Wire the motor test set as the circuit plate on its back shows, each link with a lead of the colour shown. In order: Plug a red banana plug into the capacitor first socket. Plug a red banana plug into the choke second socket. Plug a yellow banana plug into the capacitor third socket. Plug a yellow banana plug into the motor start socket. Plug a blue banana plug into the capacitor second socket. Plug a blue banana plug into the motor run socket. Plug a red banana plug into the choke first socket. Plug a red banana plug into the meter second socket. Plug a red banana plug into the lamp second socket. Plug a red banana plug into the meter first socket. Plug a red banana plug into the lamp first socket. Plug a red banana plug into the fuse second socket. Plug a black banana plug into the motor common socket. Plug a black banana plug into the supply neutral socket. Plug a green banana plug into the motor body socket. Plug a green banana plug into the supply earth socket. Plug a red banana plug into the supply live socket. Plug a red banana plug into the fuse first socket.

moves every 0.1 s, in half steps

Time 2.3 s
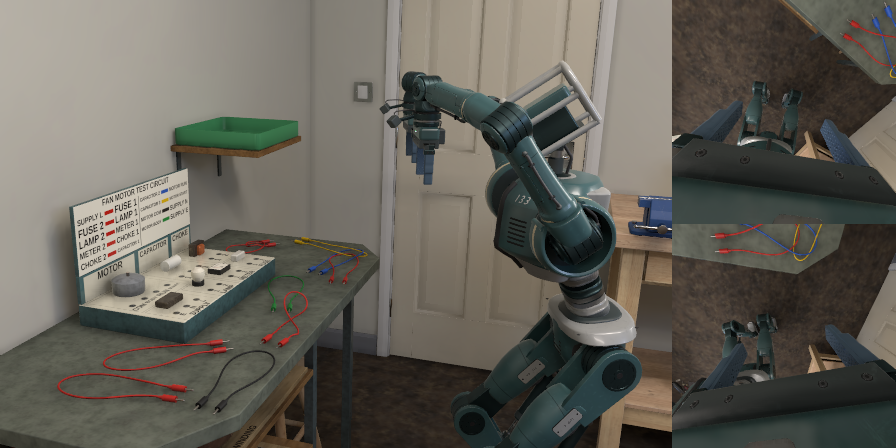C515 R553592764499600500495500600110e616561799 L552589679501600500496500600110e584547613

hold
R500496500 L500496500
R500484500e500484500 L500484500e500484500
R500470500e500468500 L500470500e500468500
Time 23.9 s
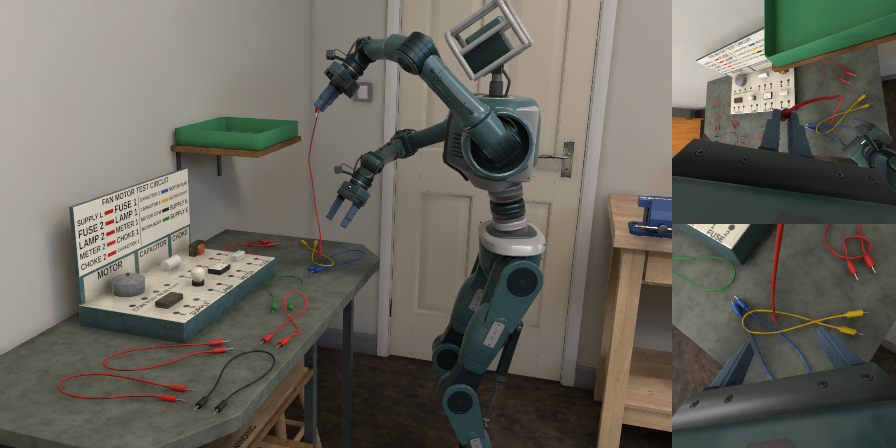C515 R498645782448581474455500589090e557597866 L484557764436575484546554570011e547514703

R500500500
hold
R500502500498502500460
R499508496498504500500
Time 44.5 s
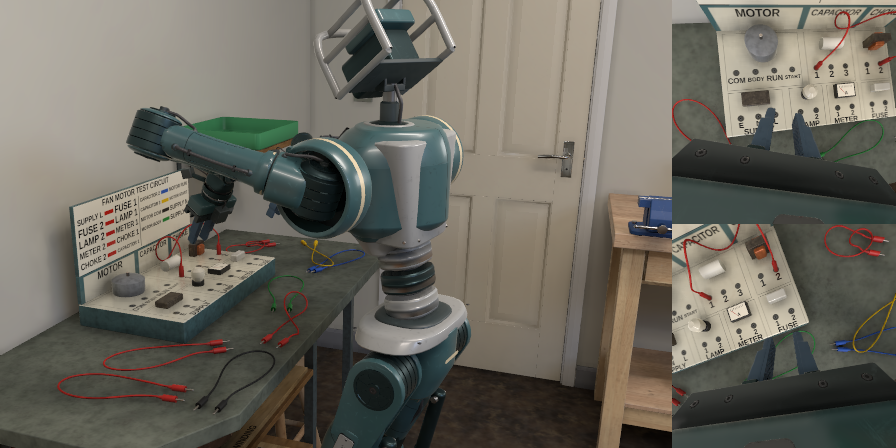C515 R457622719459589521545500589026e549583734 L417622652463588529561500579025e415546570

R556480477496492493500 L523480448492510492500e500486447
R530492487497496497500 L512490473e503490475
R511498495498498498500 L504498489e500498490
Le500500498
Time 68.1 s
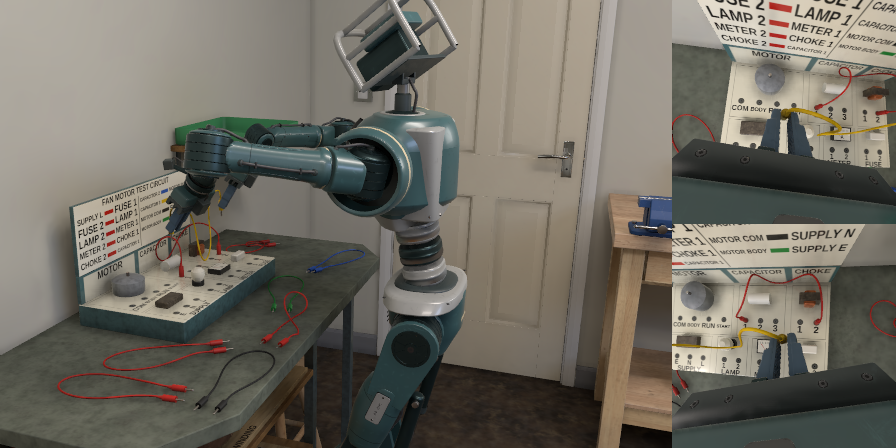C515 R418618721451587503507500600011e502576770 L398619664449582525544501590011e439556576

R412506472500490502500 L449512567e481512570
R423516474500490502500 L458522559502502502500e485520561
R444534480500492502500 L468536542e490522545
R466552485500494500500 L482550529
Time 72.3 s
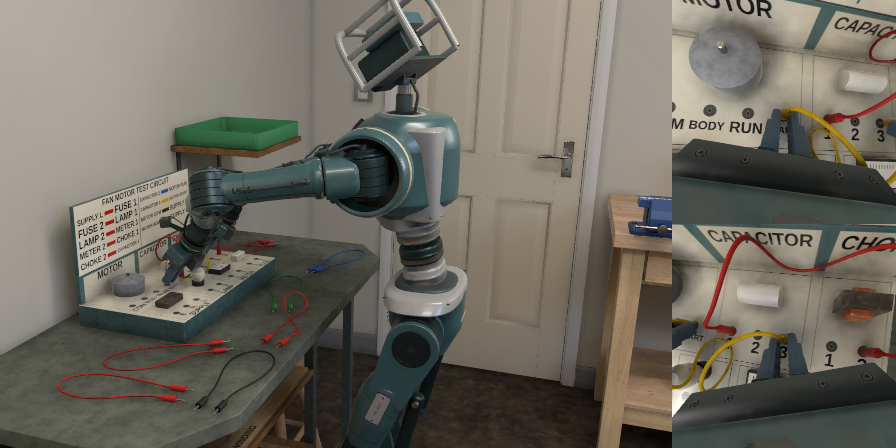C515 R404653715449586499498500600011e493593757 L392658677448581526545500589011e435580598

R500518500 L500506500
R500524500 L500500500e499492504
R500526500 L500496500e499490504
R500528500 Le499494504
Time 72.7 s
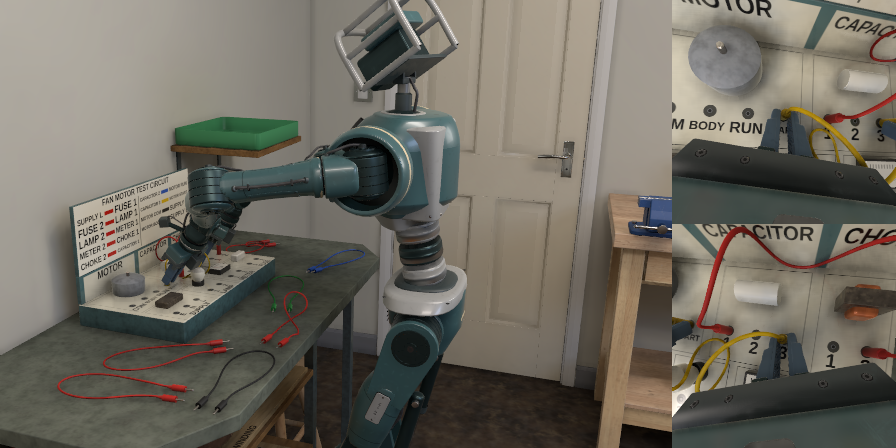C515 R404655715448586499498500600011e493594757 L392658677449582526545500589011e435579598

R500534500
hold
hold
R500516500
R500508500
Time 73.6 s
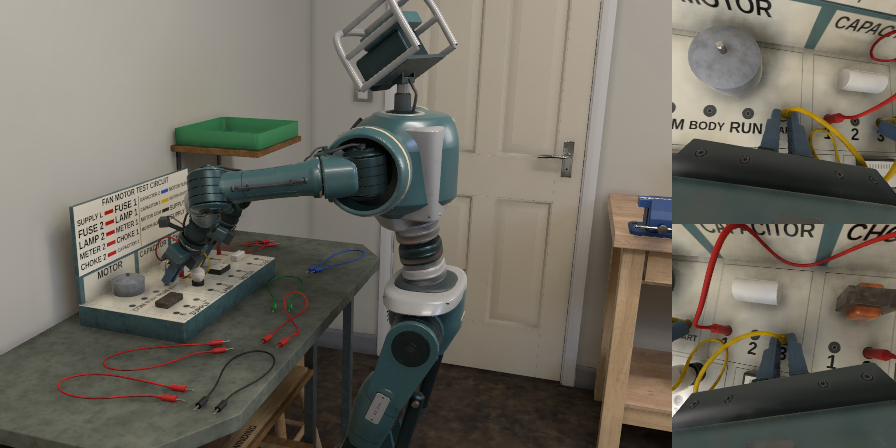C515 R404656715449586499498500600011e493594757 L392658677450582526545499589011e435579598

hold
hold
R500496500500500500515 L500496500500500500514
hold
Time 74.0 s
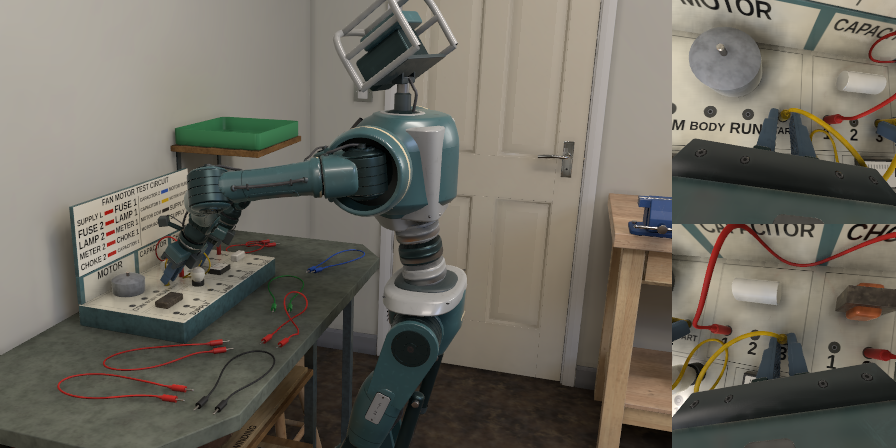C515 R404656715449586499498500600016e493594757 L392657678450582526545499589022e435578598

hold
hold
hold
hold
R504496499 L504496499
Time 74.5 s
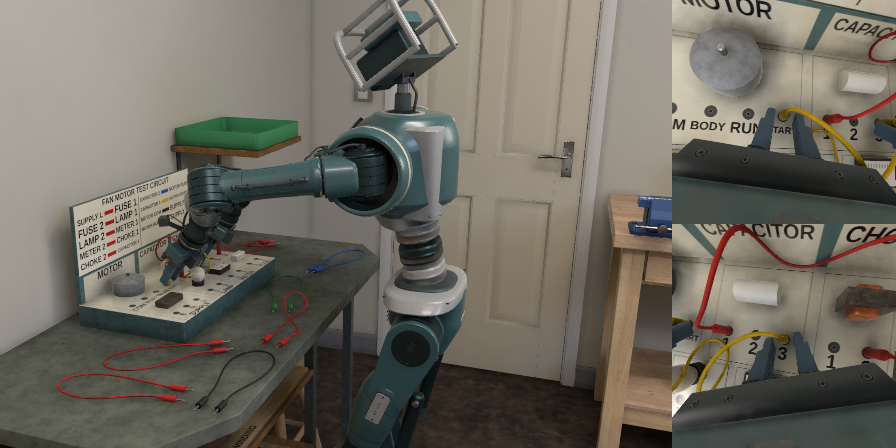C515 R404656715449586499498500600026e493594757 L392657677450582526545499589025e435578598

R506488501 L507488496
R513472501 L513470493
R523454501e509474523 L522454487
R533440503500502498500e515468530 L530440477
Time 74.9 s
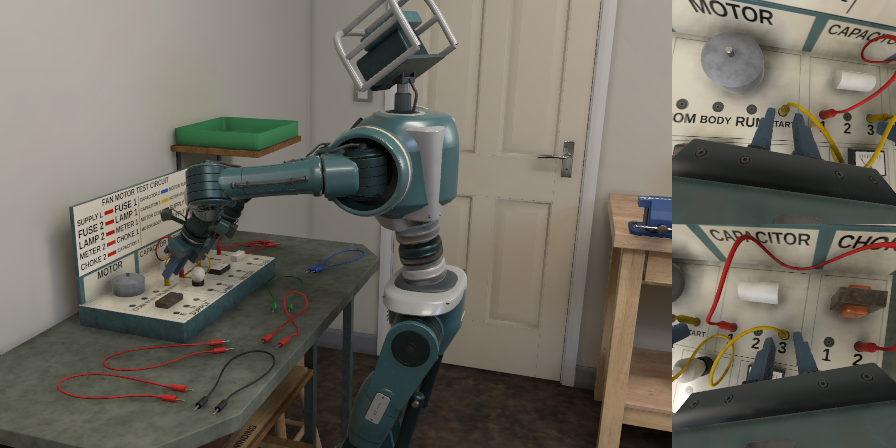C515 R407650715449586499498500600026e495591760 L395652676450582526545499589025e434575594

R546432506499504496500e522462536 L535430466498500498500
R558430512499506496500 L541426454497500495500
R569430515499510494500 L545426443496498491500e513444438
R580430521498514492500 L548428432494498489500
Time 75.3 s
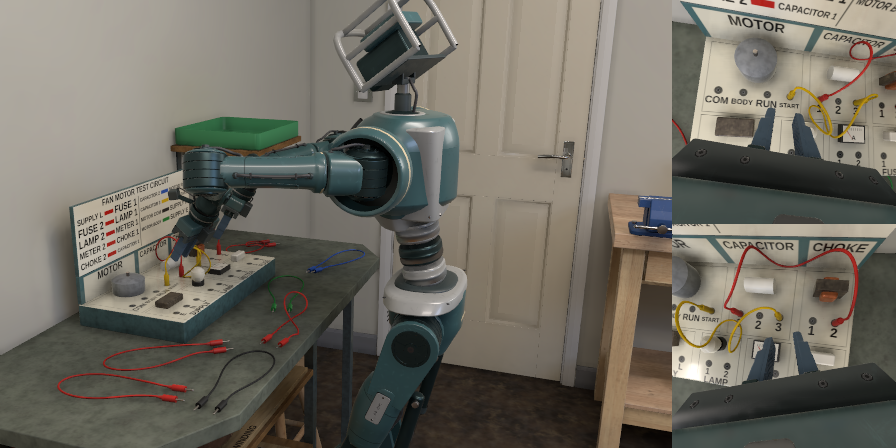C515 R417638717451587501501500600026e501584768 L402639668452584525545500589025e436565583

R587434522500514492500 L551432425494498489500
R590440525500514492500 L556438422494500489500
R587448524498514492500 L557446424494500489500
R574460520499512494500 L549460434495498489500
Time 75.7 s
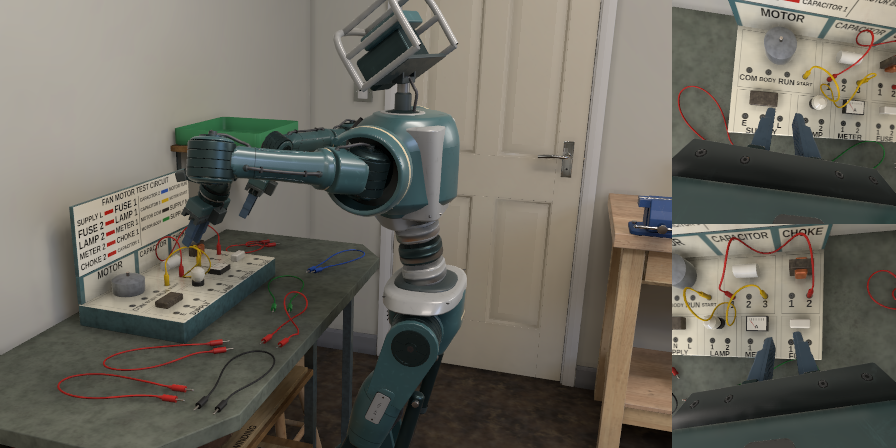C515 R437623722456590505513500599026e511577775 L414623651458588521544500590025e442557567

R552474515499510496500 L535474453496498491500e526480459
R528488508 L519486473e516486478
R509496504
hold
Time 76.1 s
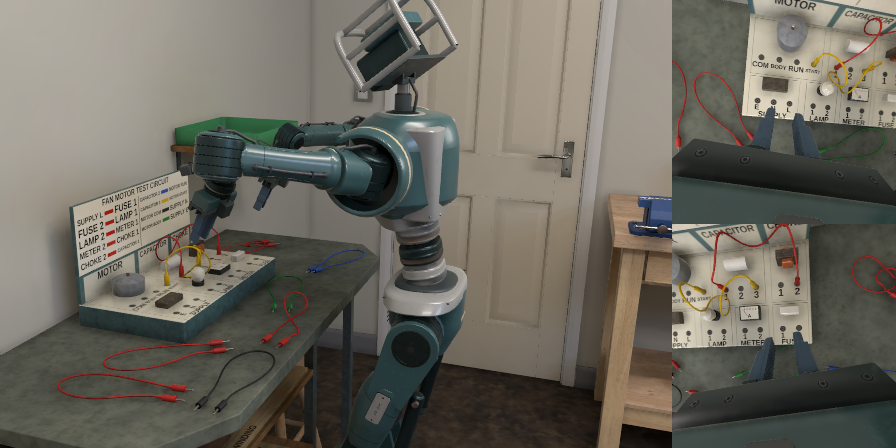C515 R445619724458590507517500599026e516576778 L419619644461590519544500590025e446555560

hold
L500500500
B499499500
B498495500
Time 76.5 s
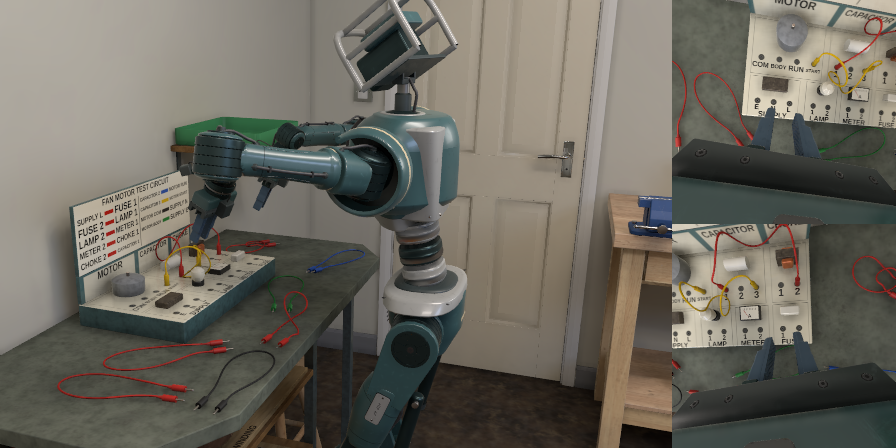C515 R445619724458590507517500599026e516576778 L419619644462590519544500590025e446555561

B496490500
B493484500
B491479500
B489474500
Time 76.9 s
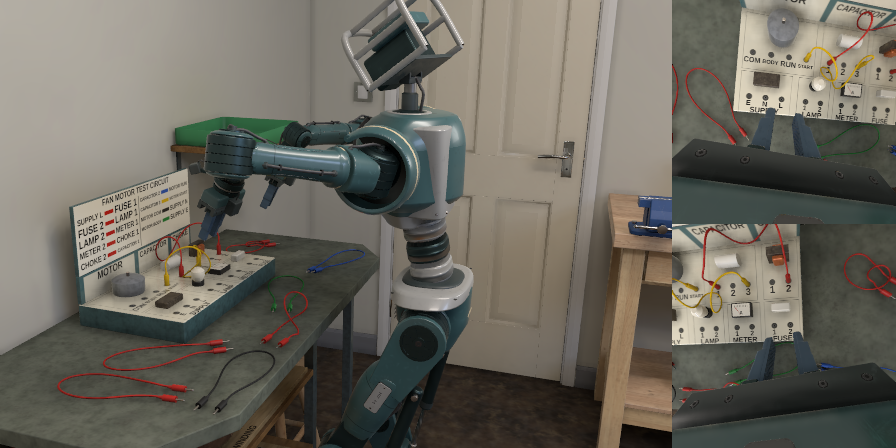C515 R450619730458590507517500599026e520576783 L424619650462590519544500590025e450555565

B488470500
B486467500
B485465500
B484464500
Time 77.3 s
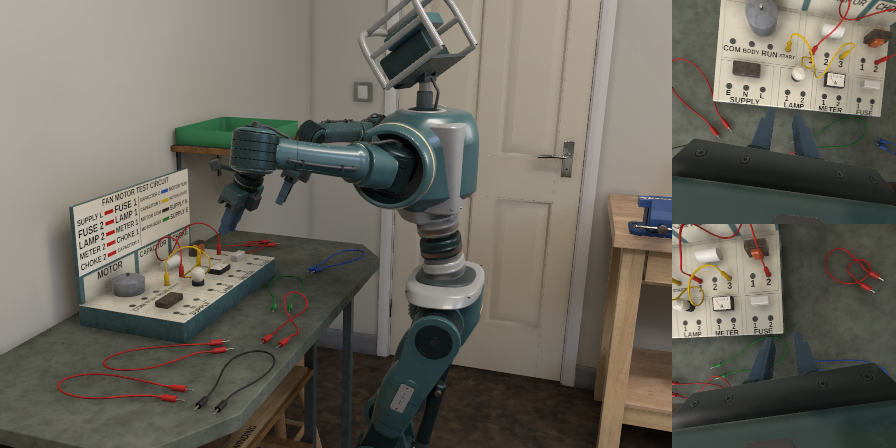C515 R460619742458590507517500599026e530576794 L434619662462590519543500590025e460555576

B484462500
B484463500
B484463500
B485465500
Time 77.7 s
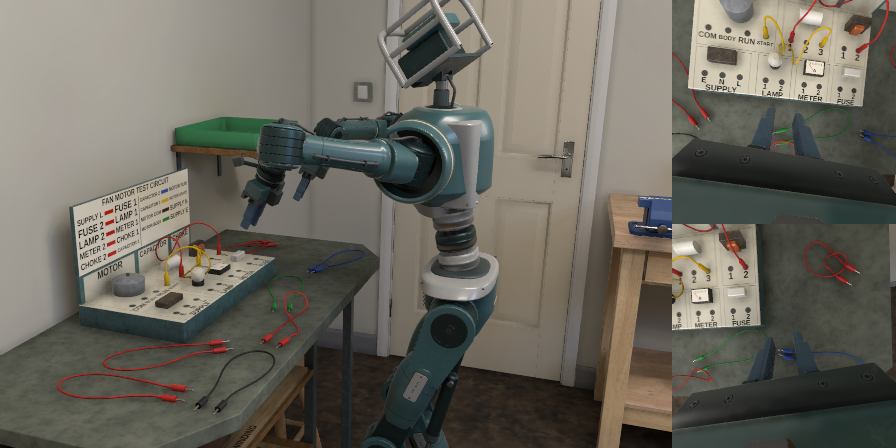C515 R471619755458590507517500599026e541576807 L446619675462590519543500590025e471555589

B486468500
B487470500
B489474500
B491479500
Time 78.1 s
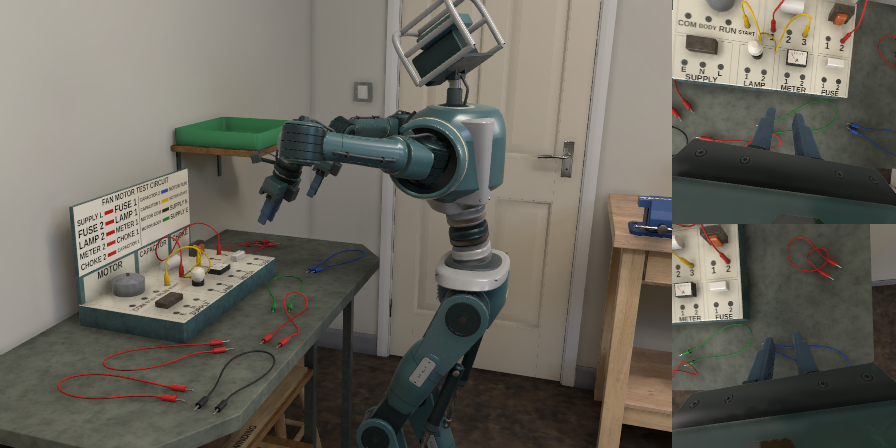C515 R480619765458590507517501599026e551576817 L455619685461590519543500590025e481555600

B493484500
R500500498 B495488500
hold
hold
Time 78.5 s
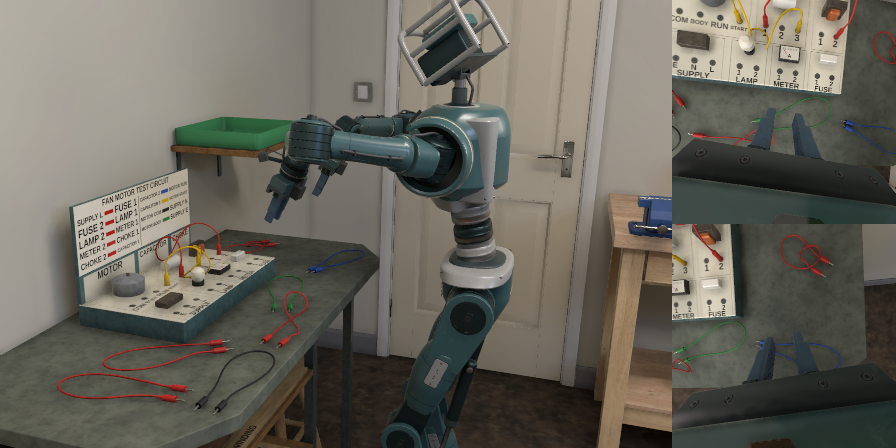C515 R483619768458590507517501599026e554576822 L458619688461590518543500590025e484554604

hold
hold
hold
R502500500500498500524
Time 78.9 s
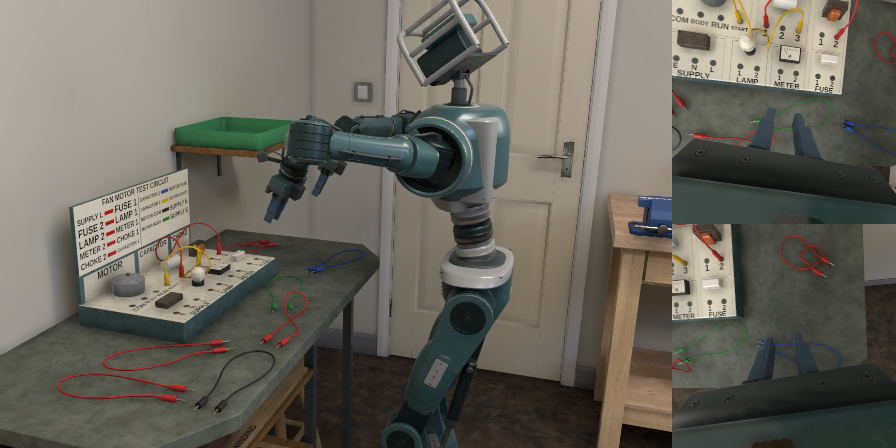C515 R483619768458590507517500599028e554576821 L457619688462590519544500590025e484555604

R503504497500492500500
R505512495500482502500
R512522491503466503500
R517532486503452505500
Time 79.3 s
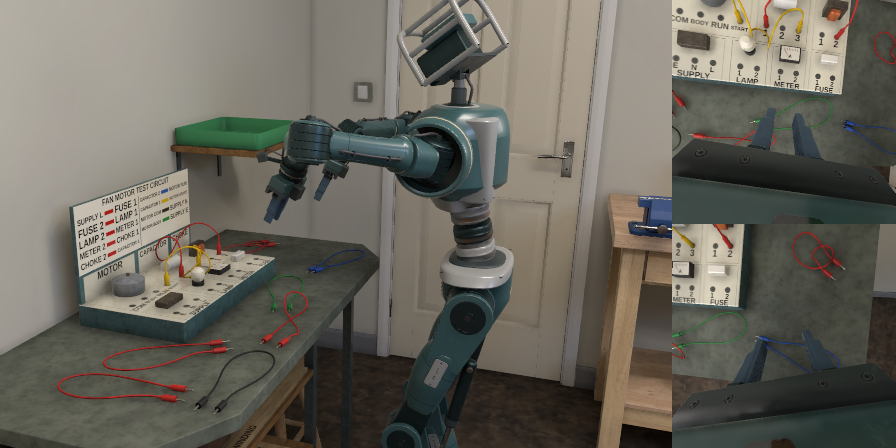C515 R485622766456590500499499600050e557577822 L457619688462590519544500590025e484555604

R520536481506442507500
R522538481506440511500
R522538481507438513500
R523538483505440515500
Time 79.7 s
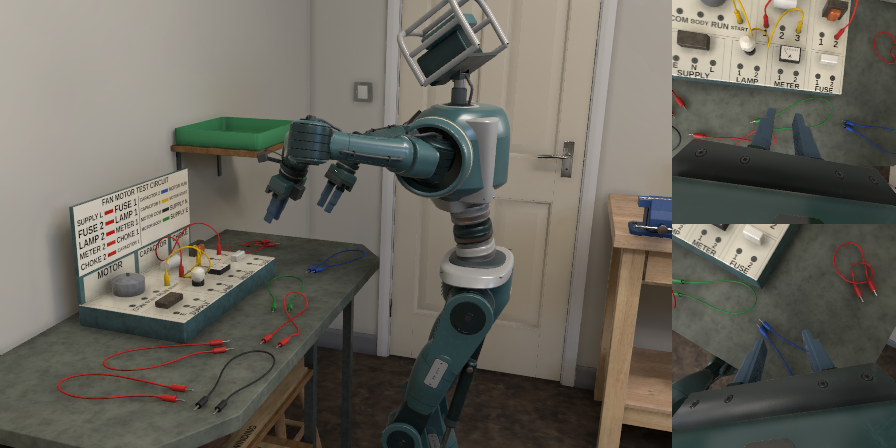C515 R489630762452586484457493590050e566580825 L457619688462590519544500590025e484555604

R523536483506440519500
R523536483509442521500
R522536481510442525500e536502506
R520534481510444526500e532500505
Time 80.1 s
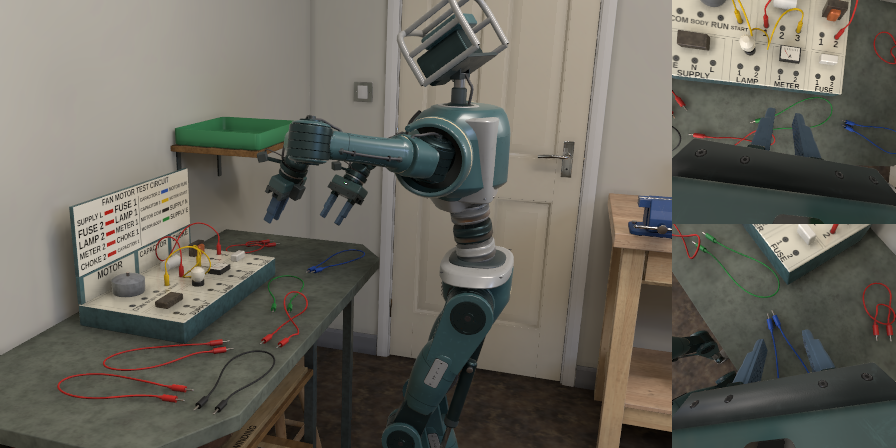C515 R494638758449580468426478563050e575582827 L457619688462590519543500590025e484555604

R519532484512444528500e528502504
R517530486515446530500e521502502
R513526487515448531500
R512524487518450533500
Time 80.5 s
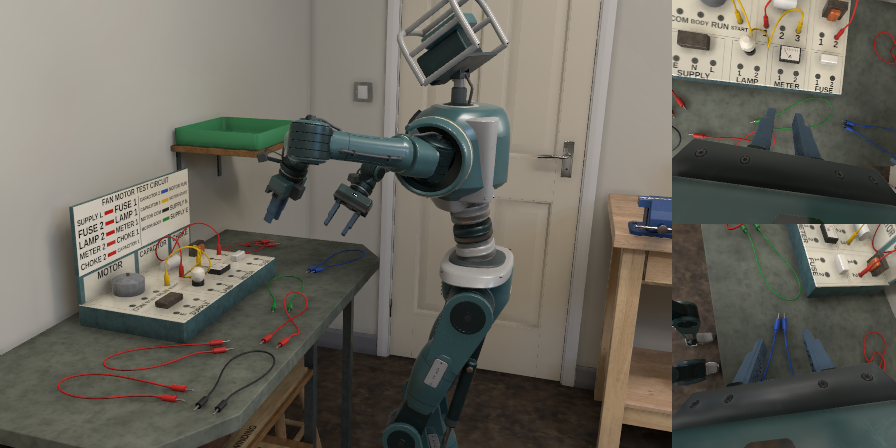C515 R497644755447572456415456529050e579582827 L457619688462590519543500590025e484554604

R510522488520450535500
R506518489520450536500
R502514491523452538500
R500510492525452540500
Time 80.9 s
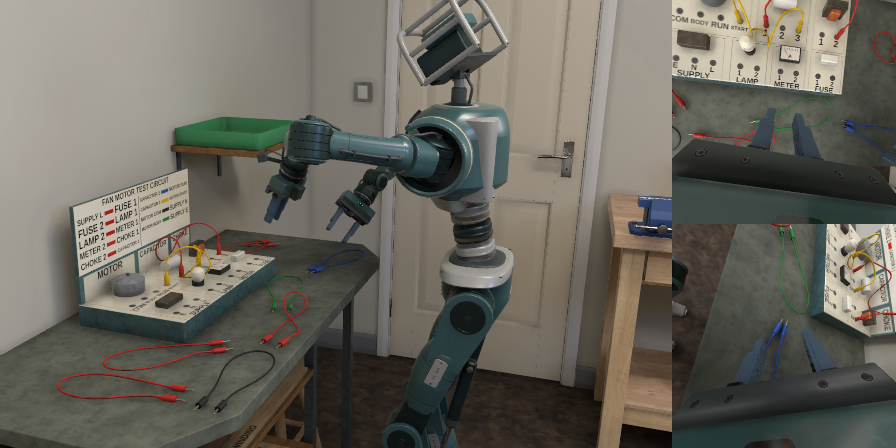C515 R498647752446566448427432491050e580582827 L457619688462590519543500590025e484554604

R500508492527454539500
R496506493527456539500
R492504493529456539500
R489500494531456540500
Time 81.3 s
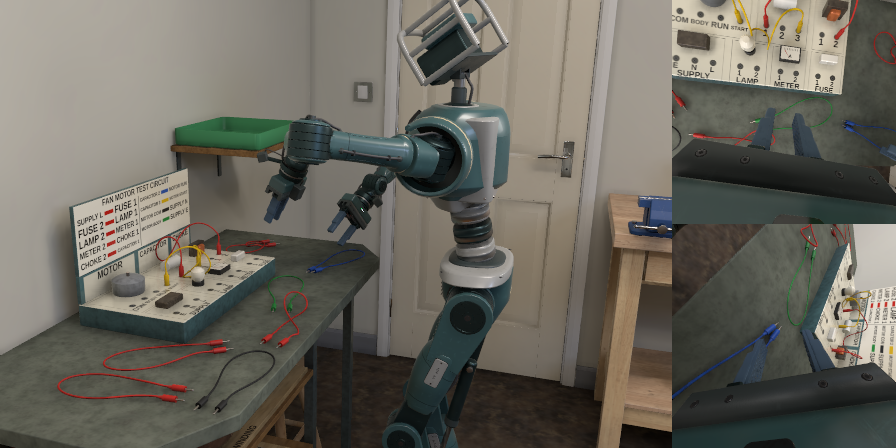C515 R497648751445561443457421456050e577580827 L457619688462590519543500590025e484554604

R487498497533458540500
R487496497534458542500
R485494497534458542500
R485494497534458542500
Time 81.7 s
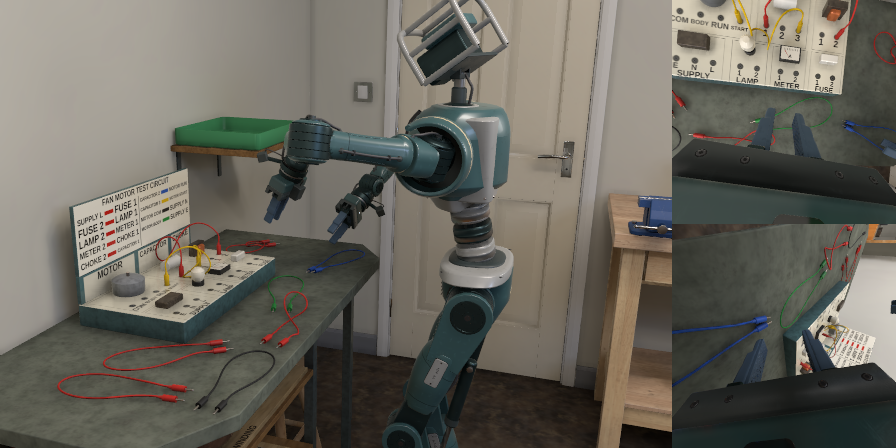C515 R494648750445559441498428430050e571576827 L457619688462590519543500590025e484554604

R485494497533460540500
R485496497533460540500
R485500497534460542500
R485508497532460542500
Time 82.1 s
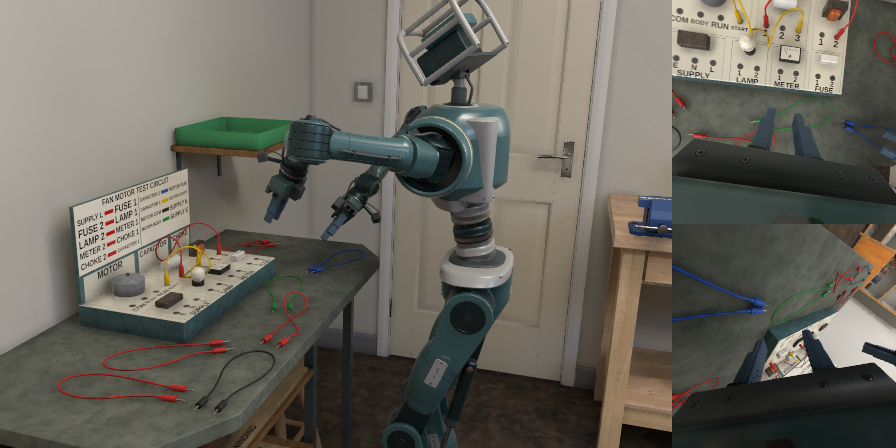C515 R491647750445557439539453421050e566572826 L457619688462590519543500590025e484554604

R491520498530460543500
R493528497530462545500
R495536497526464543500
R496540499523468540500
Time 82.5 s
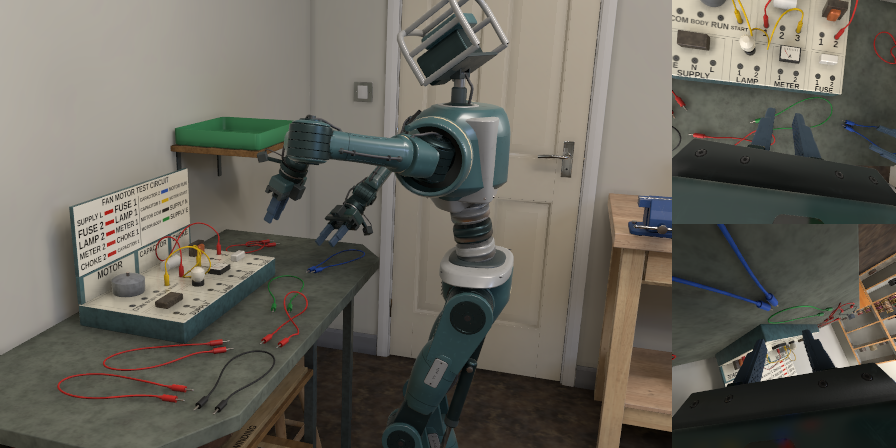C515 R489654749445553435570487430050e565578825 L457619688462590519544500590025e484554604

R498534498517476529500
R500522500510486518500
R500510500504494509500
hold
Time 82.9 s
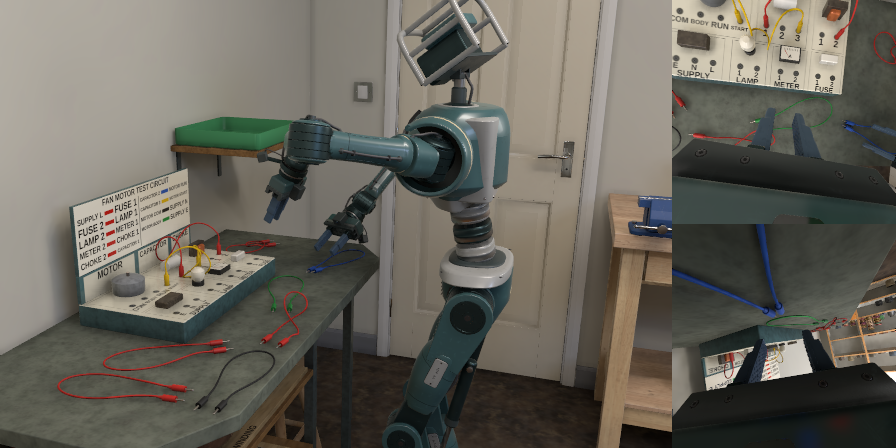C515 R489658749444550434577500436050e565584824 L457619688462590519543500590025e484554604

hold
hold
R500508500500500500467
R500518498
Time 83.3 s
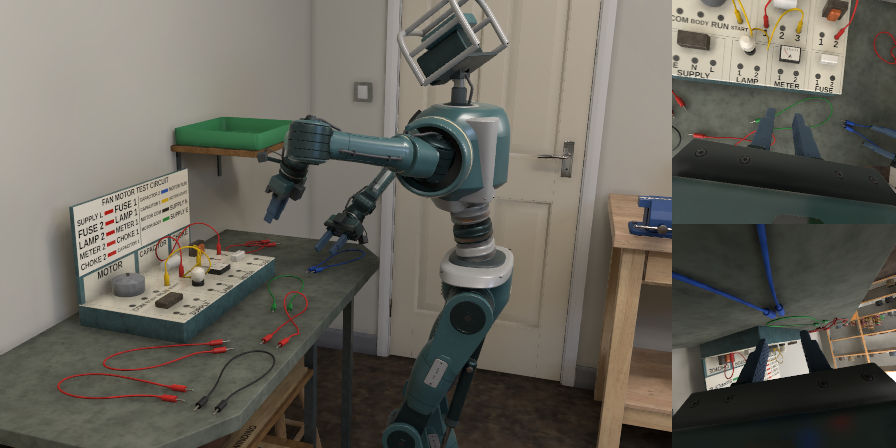C515 R489659749444550434577500436040e565585824 L457619688462590519543500590025e484554604

R499534496
R499546496500502500500
R499546496
R497538497500502500500
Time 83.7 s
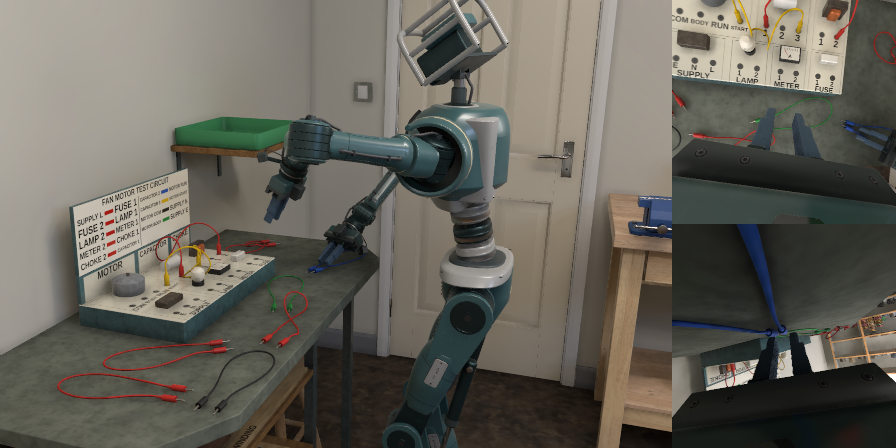C515 R489667748444550434576500435017e565592822 L457619688462590519543500590025e484554604

R494524493
R491514488
R488506484
R486502485
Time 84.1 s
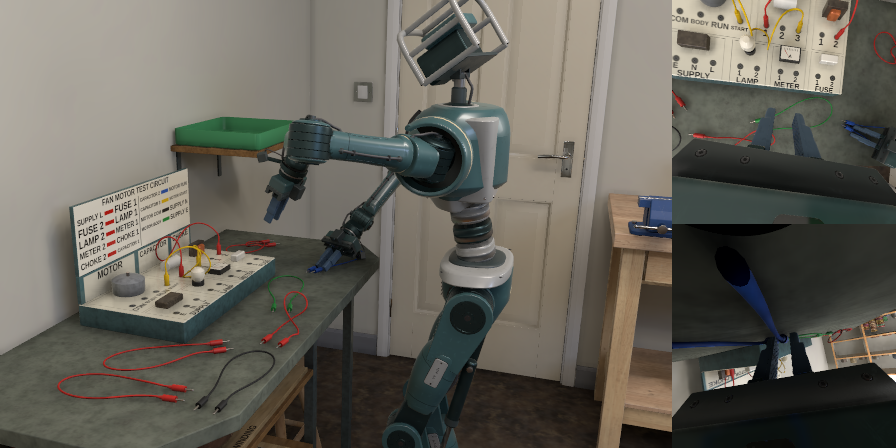C515 R487670746444550434576500435017e563596820 L457619688462590519543500590025e484554604

R487502487
R489504488
hold
R497504495
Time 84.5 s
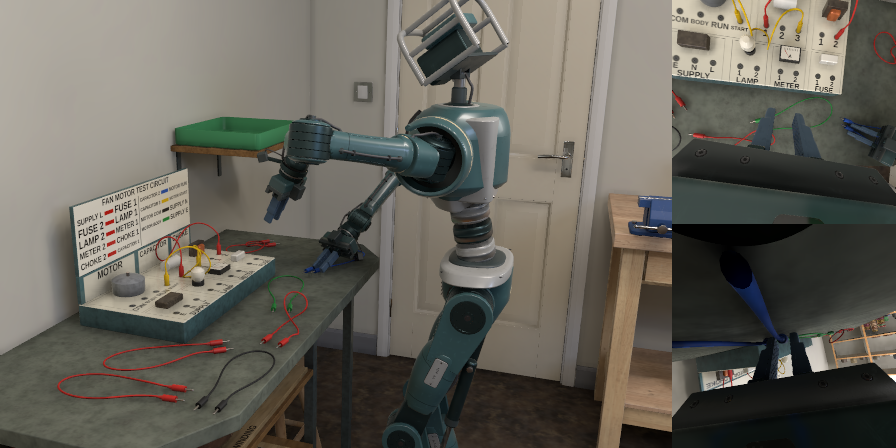C515 R485670744443550434576500435017e562597819 L457619688462590519543500590025e484554604

hold
hold
hold
R500502500500500500483 L500500500500500500540
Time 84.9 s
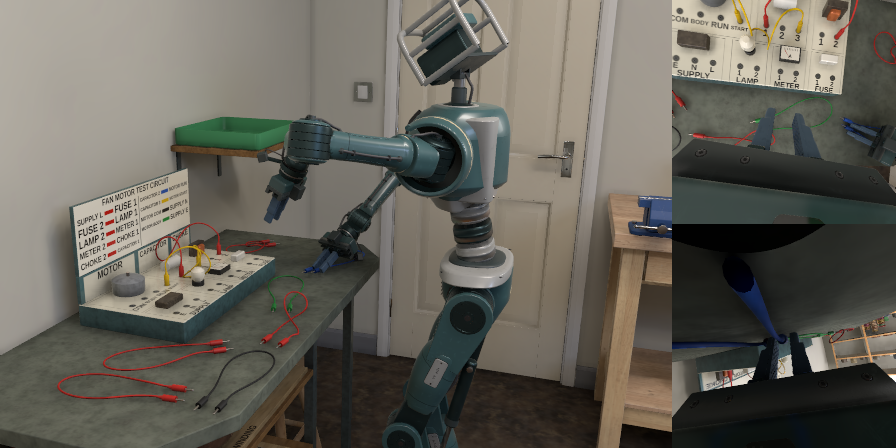C515 R485670743443550434576500435017e561597819 L457619688462590519543500590025e484554604

L500500500500500500540
R498502500 L500500500500500500540
L498500500500500500540
L498500500500500500540
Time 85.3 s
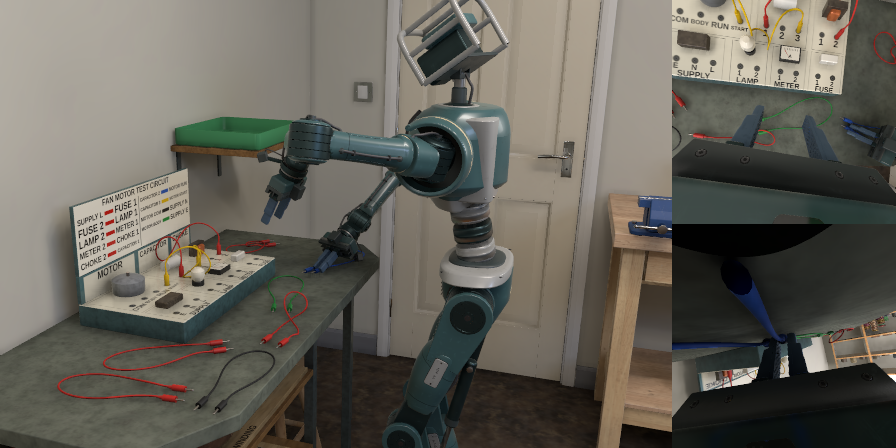C515 R485670743443550434576500435011e561598819 L457619688462590519543500590059e484554604

L500500500500500500535
hold
hold
hold
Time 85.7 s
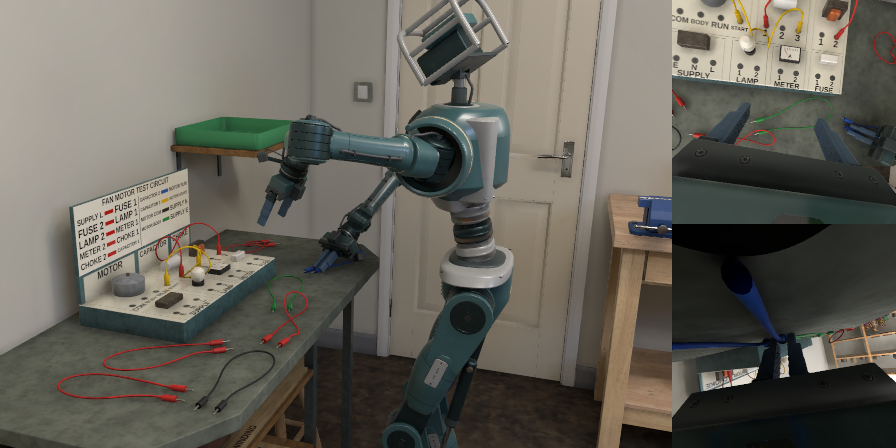C515 R485670743443550434576500435011e561598819 L457619688461590519543500590090e484554604

hold
R498500500
R498492500499502496500 L501502504
R498478500499504494500 L503504505
R500452500499510488500 L506506507
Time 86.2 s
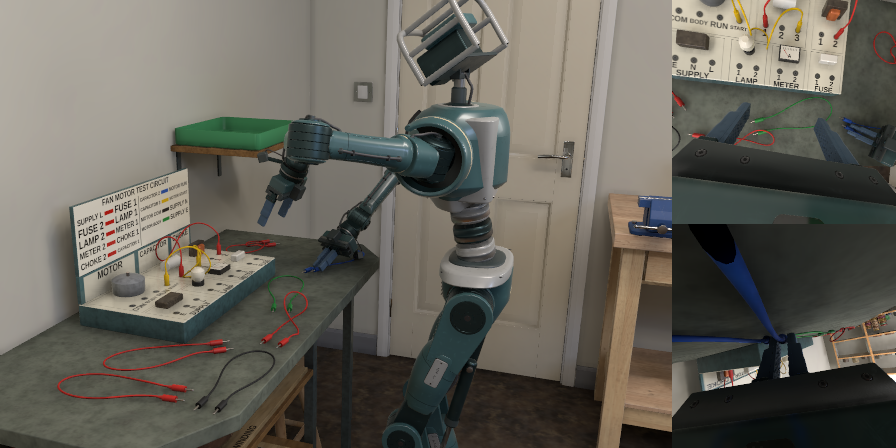C515 R485669743444551435575498434011e561596819 L457619688462590519543500590090e484554604

R498430502500516482500 L508506508500500502500
R499414504503520477500e496426519 L508504508
R499404504508526474500e493418516 L508504507
R501400504514532470500e487422507 L511508512
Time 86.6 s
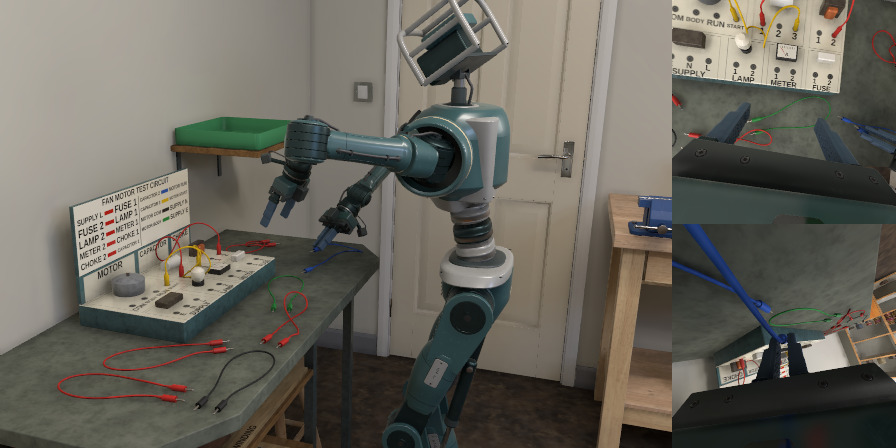C515 R485654744444559442566490425011e560581823 L459620690461590519543500590090e483555606

R499396504518538469500e482426502 L516510517502502502500
R501396504518540469500e474432495 L519512520
R503402505516542472500e466432485 L519512520500500502500
R501408506511548475500e463436482 L519514520501500504500
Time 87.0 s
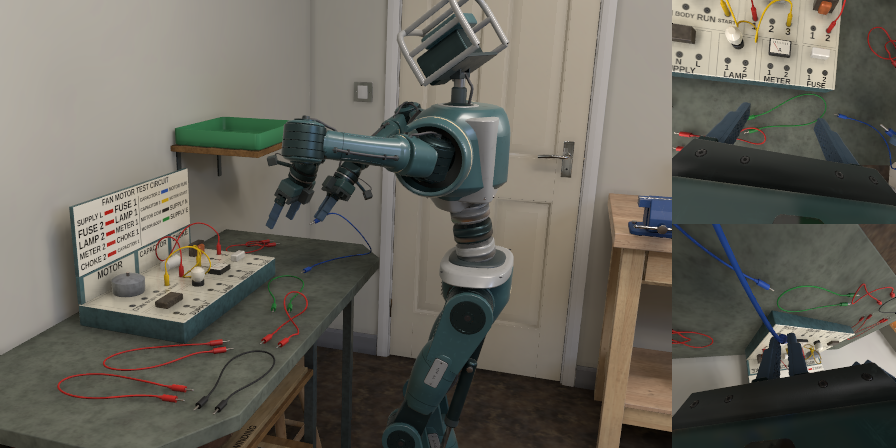C515 R485633745446577466541488409011e556566822 L462622693460590520544500590090e481555610

R501420506505552478500e462444476 L519516520
R499430504500554484500 L519514522502500502500
R499442504497556486500 L520514524502500502500
R498454502490558490500 L520514524501502504500
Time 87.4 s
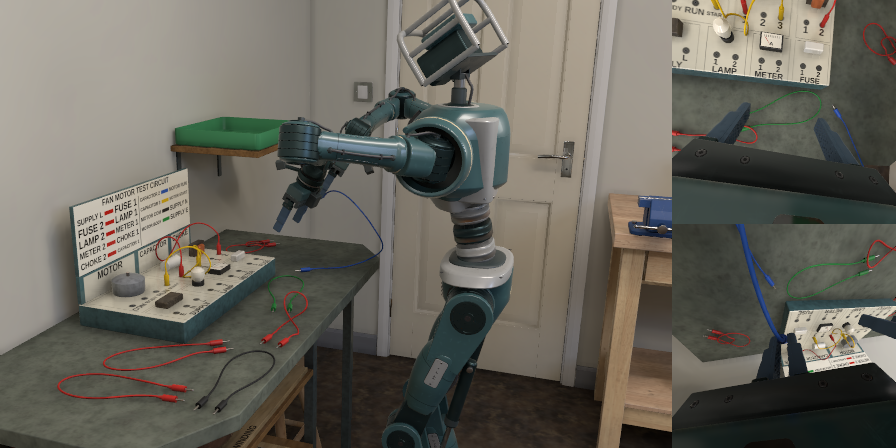C515 R486615747450586490497487401011e548556817 L467626698458588521544500590090e478557615

R498460502484558491500 L522514524501502504500
R500464502480560494500 L522516524
R500466502481562496500 L522514524502500502500
R500468500481564498500e482476482 L522514524502500502500
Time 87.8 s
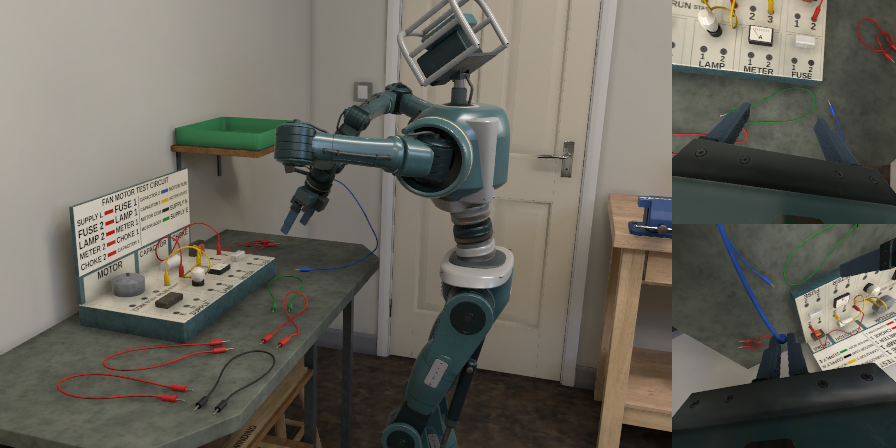C515 R486607747452588501455476414011e545553814 L471629703457587522545500589090e476559622

R498468500482564500500e484474483 L522514524503502503500
R500468502482562502500 L520516524
R500468502482562502500 L522516524500500502500
R500468502482562504500 L520514526501500504500e493508543
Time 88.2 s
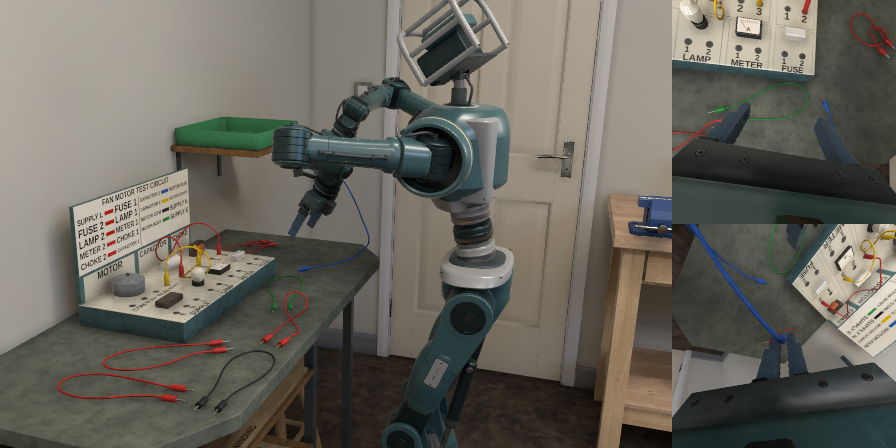C515 R486601747454588511423466446011e541548810 L476632708455586523545500589090e474562629

R500468500483562506500 L522514524e495508542
R500466500481562508500 L522514524500502502500e494508536
R498466502482562510500 L522514524502502502500e495512534
R500468502484562512500 L522516524503500503500e496514538
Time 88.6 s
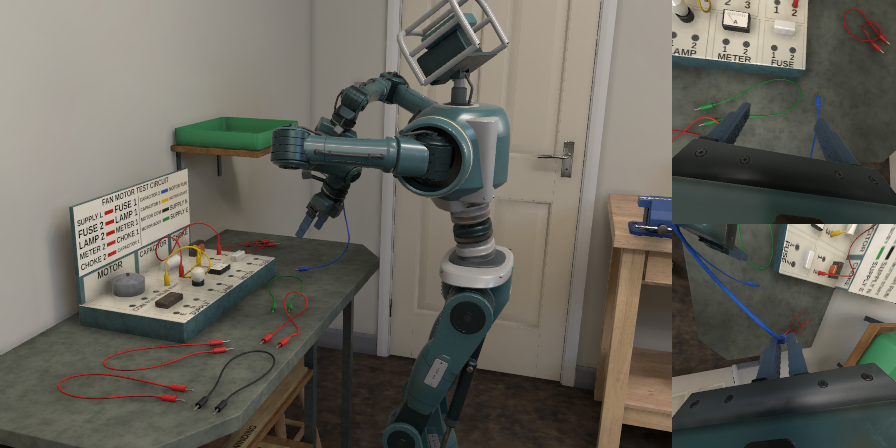C515 R486593748455587520410457490011e538544807 L480635714453585524546500589090e473563637

R500470502484560512500 L521518522
R500464500485562514500 L522514524501500504500
R500468502485562516500 L522514524
R500468502485560518500e493476479 L522514524502502502500
